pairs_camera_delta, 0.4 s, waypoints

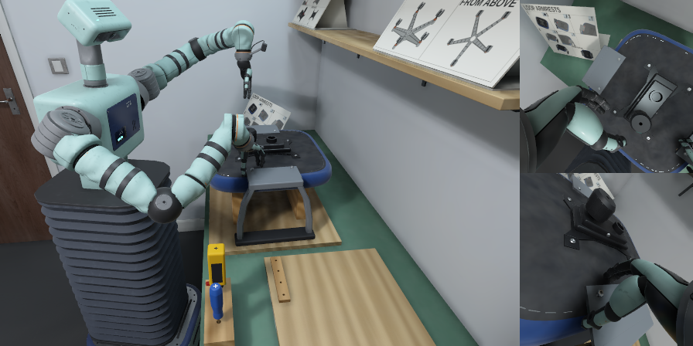R -26 -16 1073, 0 88 48, 61 -38 69, 72, tips 13 -3 105, 20 82 106, 5 82 105. L -48 -304 1202, -1 97 -24, -1 -24 -97, 52, tips 12 -7 104, 18 -72 105, 3 -71 105. Base. Camera 767, 0 -88 -48

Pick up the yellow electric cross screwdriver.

R: position x=-6 y=-7 z=-25 rotation rx=+0.1 ry=+0.5 rz=+0.2 grip=-1 thumb thumb_x=+0 thumb_y=+1 thumb_z=+0 index index_x=+0 index_y=+0 index_z=+0 middle middle_x=+0 middle_y=+0 middle_z=+0 | L: position x=+0 y=+0 z=+0 rotation rx=-0.1 ry=+0.0 rz=+0.0 grip=+1 thumb thumb_x=+0 thumb_y=+0 thumb_z=+0 index index_x=+0 index_y=+0 index_z=+0 | base forward=+0 left=+0 turn_left=+0.0
